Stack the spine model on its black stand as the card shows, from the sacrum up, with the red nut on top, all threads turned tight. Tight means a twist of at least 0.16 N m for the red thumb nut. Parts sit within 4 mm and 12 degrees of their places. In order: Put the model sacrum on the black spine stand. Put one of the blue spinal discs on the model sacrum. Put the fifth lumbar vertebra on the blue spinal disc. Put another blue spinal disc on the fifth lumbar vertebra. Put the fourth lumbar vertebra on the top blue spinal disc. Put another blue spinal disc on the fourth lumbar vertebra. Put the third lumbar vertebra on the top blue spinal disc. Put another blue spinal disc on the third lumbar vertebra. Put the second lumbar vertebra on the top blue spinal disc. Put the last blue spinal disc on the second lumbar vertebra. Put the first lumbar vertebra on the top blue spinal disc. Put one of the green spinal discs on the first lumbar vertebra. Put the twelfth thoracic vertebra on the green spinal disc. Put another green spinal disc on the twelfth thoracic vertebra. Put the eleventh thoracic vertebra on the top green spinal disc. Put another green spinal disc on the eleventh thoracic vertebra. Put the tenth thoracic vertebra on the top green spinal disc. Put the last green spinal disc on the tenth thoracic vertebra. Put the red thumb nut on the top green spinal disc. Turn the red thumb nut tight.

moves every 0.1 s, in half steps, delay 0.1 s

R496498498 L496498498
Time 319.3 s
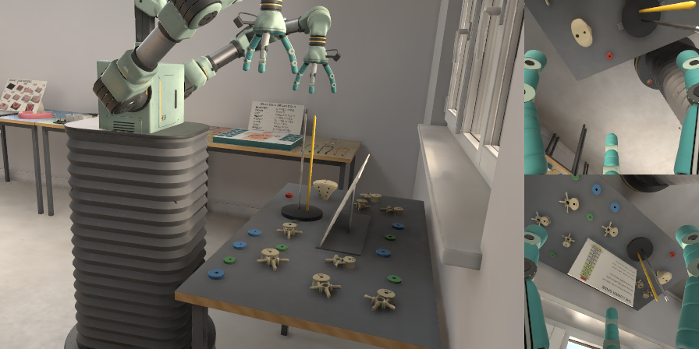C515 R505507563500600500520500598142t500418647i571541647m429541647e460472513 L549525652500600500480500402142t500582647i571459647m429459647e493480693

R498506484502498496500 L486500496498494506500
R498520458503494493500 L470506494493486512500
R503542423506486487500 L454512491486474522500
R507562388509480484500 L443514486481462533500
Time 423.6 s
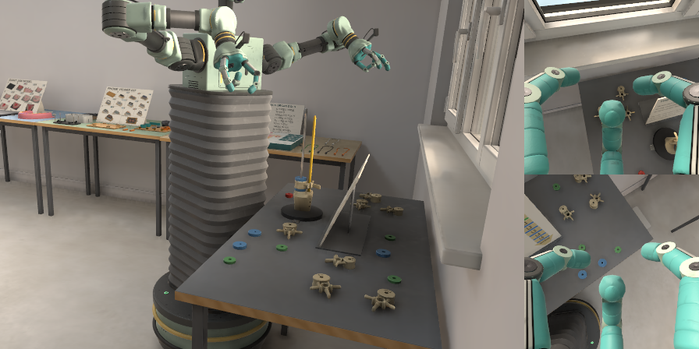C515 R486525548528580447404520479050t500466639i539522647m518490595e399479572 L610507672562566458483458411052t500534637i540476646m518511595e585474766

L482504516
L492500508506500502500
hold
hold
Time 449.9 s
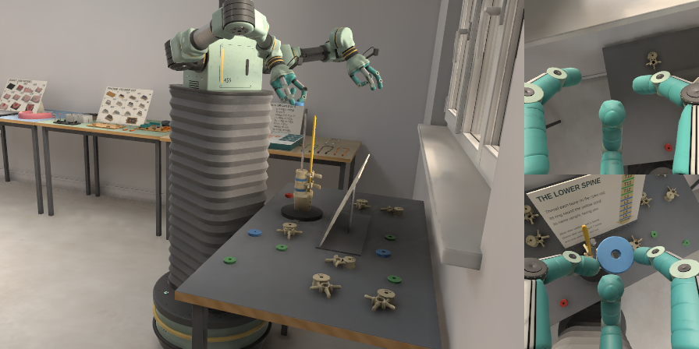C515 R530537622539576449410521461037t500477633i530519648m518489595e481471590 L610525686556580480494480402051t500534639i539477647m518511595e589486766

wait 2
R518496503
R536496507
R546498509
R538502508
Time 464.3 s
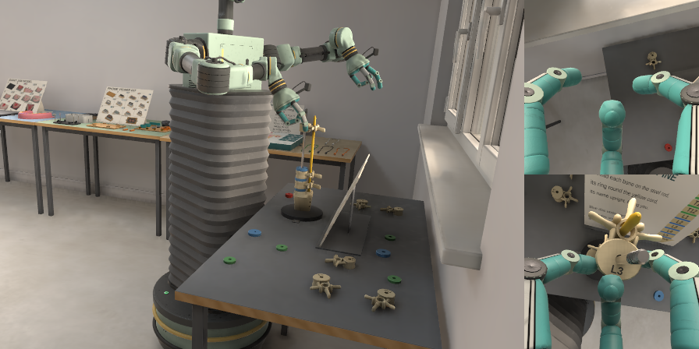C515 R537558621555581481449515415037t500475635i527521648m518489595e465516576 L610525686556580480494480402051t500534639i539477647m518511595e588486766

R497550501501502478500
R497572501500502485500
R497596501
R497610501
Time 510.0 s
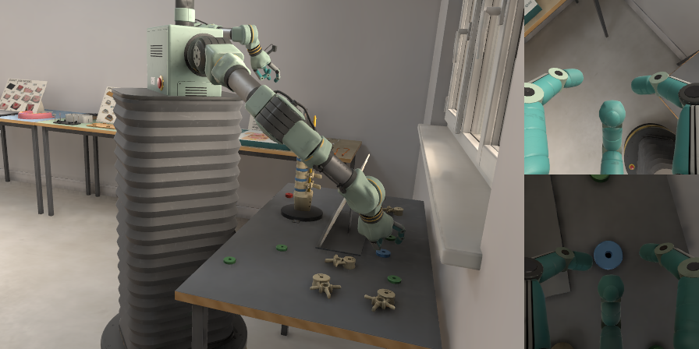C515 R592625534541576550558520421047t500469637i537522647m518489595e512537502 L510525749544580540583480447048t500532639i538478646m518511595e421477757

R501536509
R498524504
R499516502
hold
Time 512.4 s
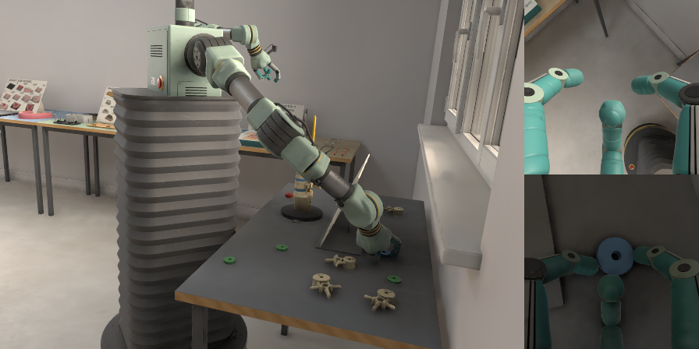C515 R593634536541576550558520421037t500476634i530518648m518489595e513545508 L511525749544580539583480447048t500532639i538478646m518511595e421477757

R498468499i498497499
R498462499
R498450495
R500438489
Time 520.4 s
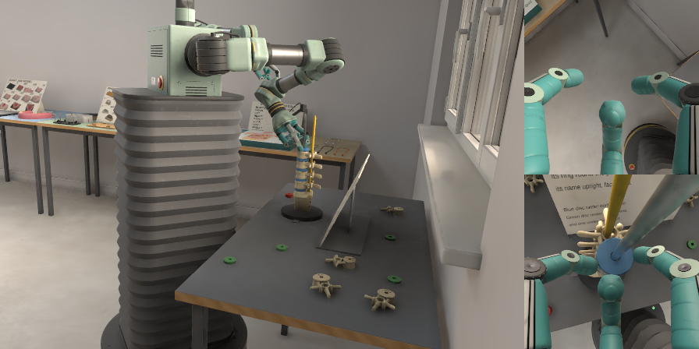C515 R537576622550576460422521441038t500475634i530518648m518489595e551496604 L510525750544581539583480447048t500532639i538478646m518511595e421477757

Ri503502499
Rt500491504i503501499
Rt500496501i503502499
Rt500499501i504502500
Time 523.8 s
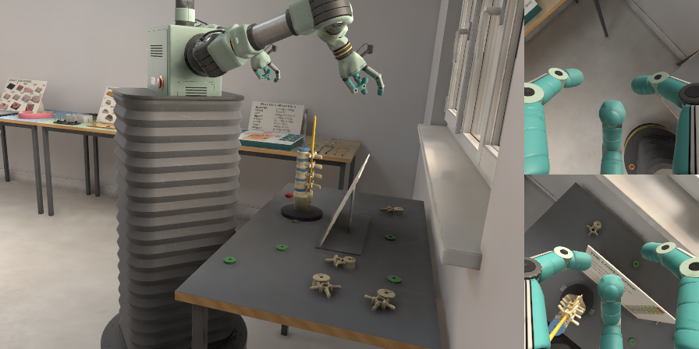C515 R586525605557580515497521402049t500468637i539523647m518489595e539469527 L510525749544580539583480447048t500532639i538478646m518511595e421477757

hold
hold
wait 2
R497496501
hold
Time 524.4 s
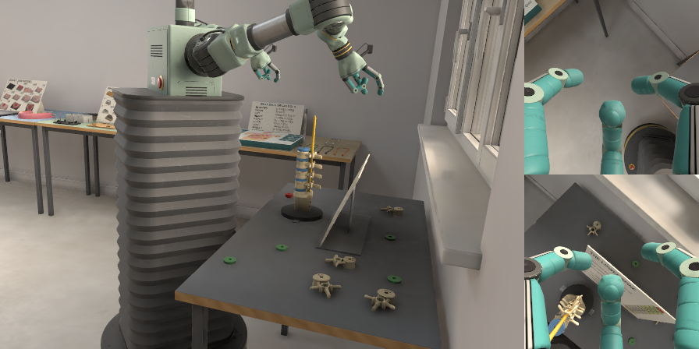C515 R586525605558580515496521402049t500468637i539523647m518489595e538469527 L510525749544580539583480447048t500532639i538478646m518511595e421477757

hold
hold
hold
R491522490501492507500
R484548482502480516500
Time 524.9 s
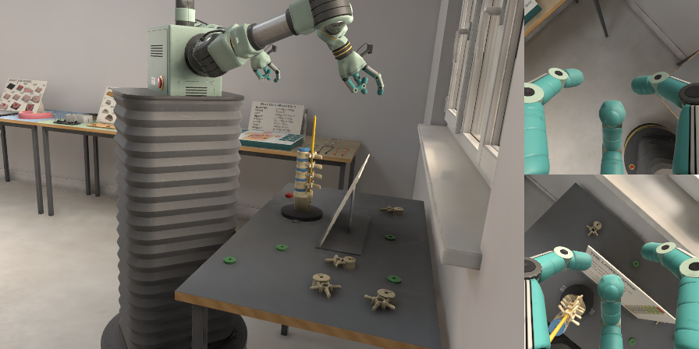C515 R586525605558580515496521402049t500468637i539523647m518489595e539469527 L510525749544580539583480447048t500532639i538478646m518511595e421477757

R474586465506466527500
R467608455514456532500
R456616451527448533500
R448604454541444526500
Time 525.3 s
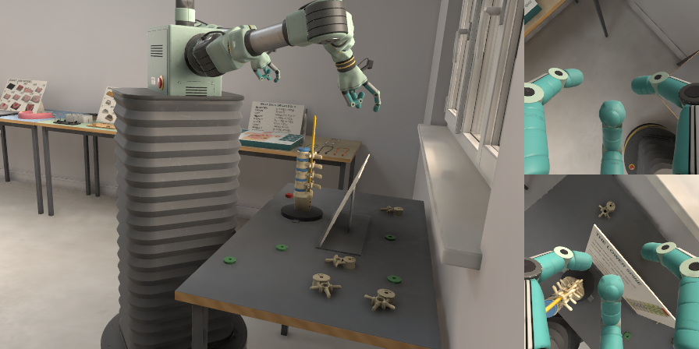C515 R582540600541587528512525404049t500468637i539523647m518489595e536478519 L510525750544581539583480447048t500532639i538478646m518511595e421477757

R449570467555446513500
R460532481565456500500
R483490495570470484500
R506458502572486474500
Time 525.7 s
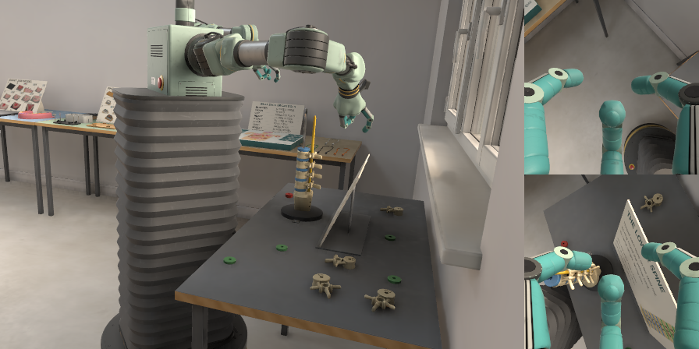C515 R573551596521575562535554423049t500468637i539523647m518489595e524496502 L510525749544580539583480447048t500532639i538478646m518511595e421477757

R531434504567504466500
R547422503561516465500
R556422496548524468500
R557428494538526473500
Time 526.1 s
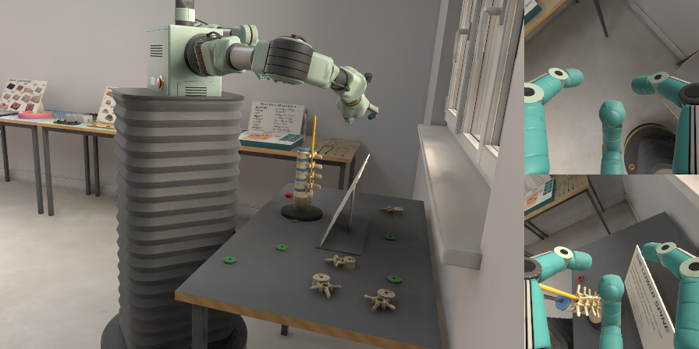C515 R579540597533542584546571447049t500468637i539523647m518489595e515502495 L510525749544580539583480447048t500532639i538478646m518511595e421477757

R555436493531528478500
R556440491526530481500
R562440492522536483500
R565444491518538488500
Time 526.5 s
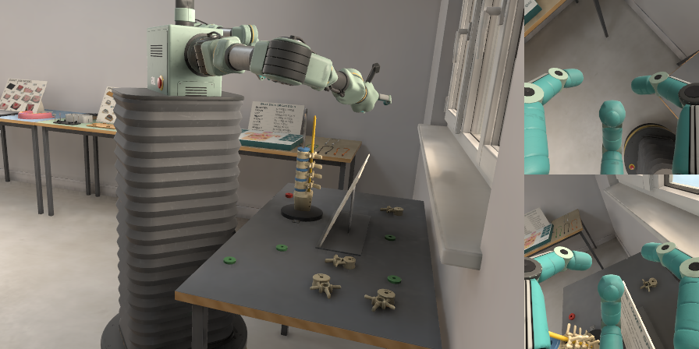C515 R590530596551522583547573451049t500468637i539523647m518489595e514503495 L510525749544581539583480447048t500532639i538478646m518511595e421477757

R564452493513540495500
R561462494506540501500
R557472498499540506500
R550482506493538512500
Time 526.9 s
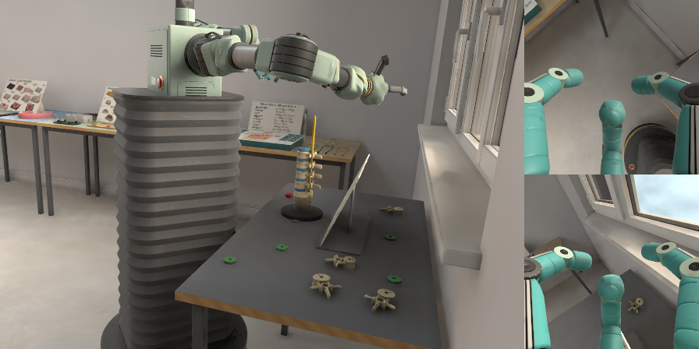C515 R602522594569514571539576447049t500468637i539523647m518489595e517501497 L511525749544580540583480447048t500532639i538478646m518511595e421477757

R539492515486536518500e552464542
R525502522479532524500e555460550
R506510531470526529500e555452554
R489514537464520533500e556448561
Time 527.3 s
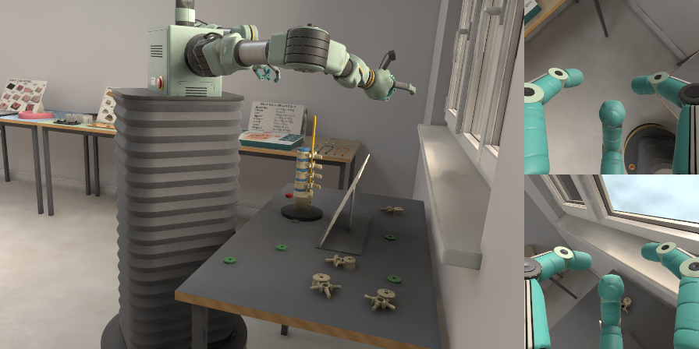C515 R609522596579527554519574435049t500468637i539523647m518489595e525495503 L510525749544581540583480447048t500532639i538478646m518511595e421477757

R467514540457512534500
R450512540452506536500
R432508536447500536500
R422502530443498537500e536418574
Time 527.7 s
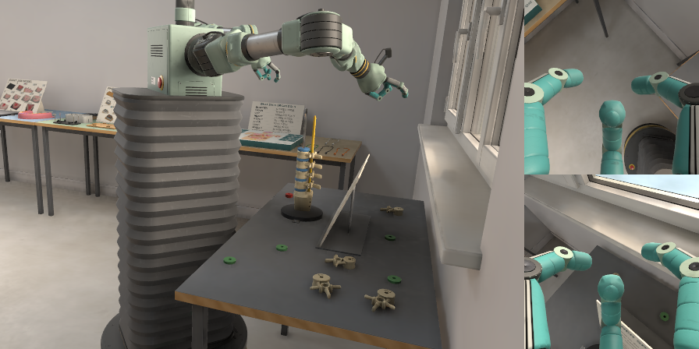C515 R604525602575553539502558418049t500468637i539523647m518489595e533486512 L511525749544580540583480447048t500532639i538478646m518511595e421477757

R418496519445494533500e528424573
R423492513451494529500e521434563
R435490505460494522500e515450552
R450490500470496515500e512468538
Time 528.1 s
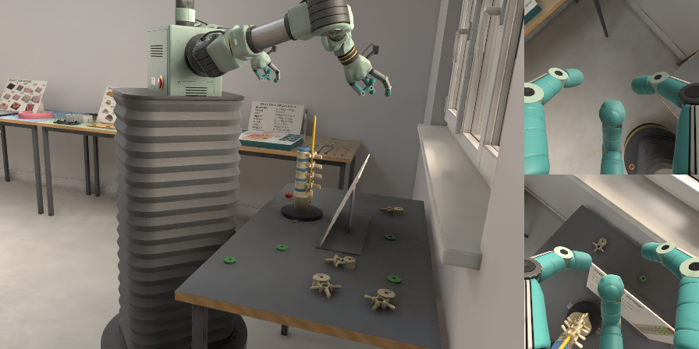C515 R591526605562575522496530405049t500468637i539523647m518489595e538473523 L510525749544581539583480447048t500532639i538478646m518511595e421477757

R470492498
R486494498491498505500
hold
R499498497
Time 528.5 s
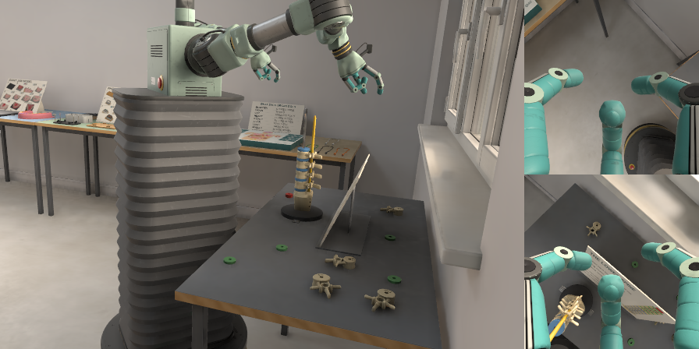C515 R586525605558580514497520402049t500468637i539523647m518489595e539469528 L510525749544580539583480447048t500532639i538478646m518511595e421477757

hold
hold
R497504486500504500500
R496514468501508498500
R495528441501512498500
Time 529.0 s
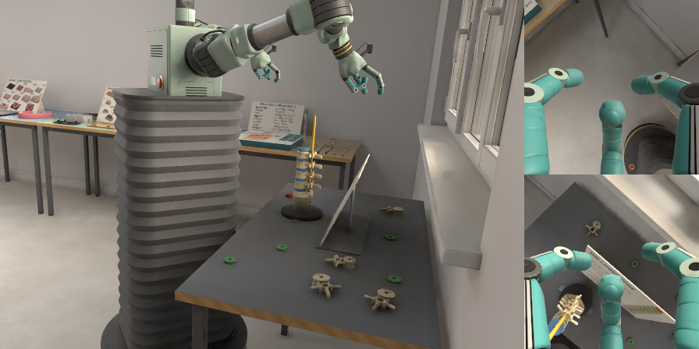C515 R586525605558580514497519402049t500468637i539523647m518489595e539469527 L510525749544580539583480447048t500532639i538478646m518511595e421477757

R493540421501518498500
R492554397501524498500e475572431
R489566378502530496500
R486576366502536496500
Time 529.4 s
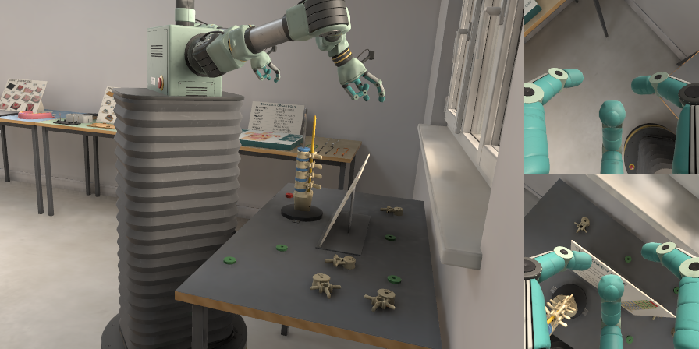C515 R586531593560580509488520403049t500468637i539523647m518489595e536476519 L510525749544581539583480447048t500532639i538478646m518511595e421477757

R483580362500540496500e449584426
R479582365499546497500e451576438
R478584369498550499500e452570445
R474584372499554502500e455558457
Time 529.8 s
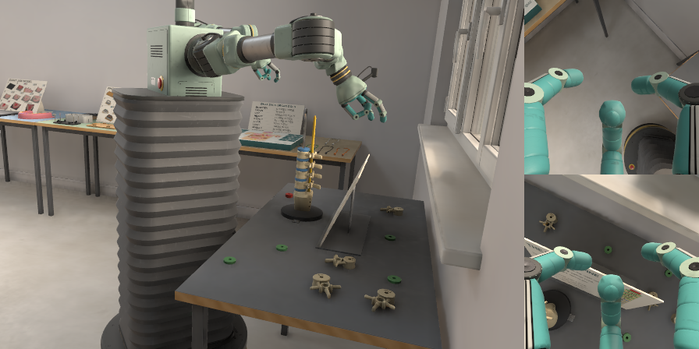C515 R583545570562579496468521408049t500468637i539523647m518489595e527491505 L510525749544580539583480447048t500532639i538478646m518511595e421477757

R470588372498558504500
R465590374499562506500
R461592377499564508500
R458592380501568509500
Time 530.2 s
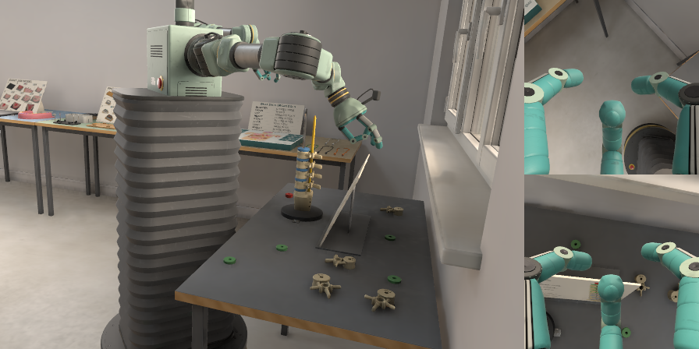C515 R579560548556580477439520423049t500468637i539523647m518489595e519500498 L510525749544581539583480447048t500532639i538478646m518511595e421477757

R452596384502570512500
R447596386503572512500
R441598390507572514500
R437598393508572512500
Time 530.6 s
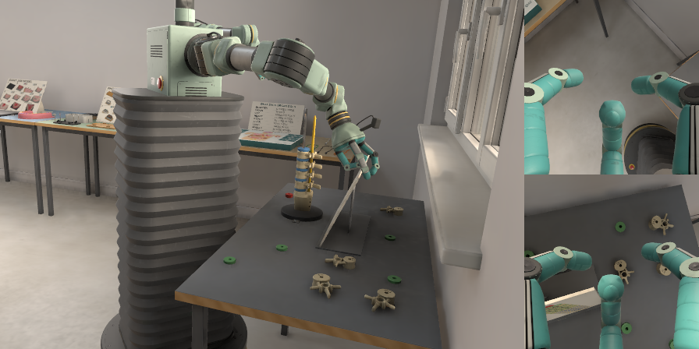C515 R571576528538583459413516453049t500468637i539523647m518489595e515504495 L510525749544580539583480447048t500532639i538478646m518511595e421477757

R434598396511572511500
R430600398511572509500
R427600401513572510500
R426600408514570508500
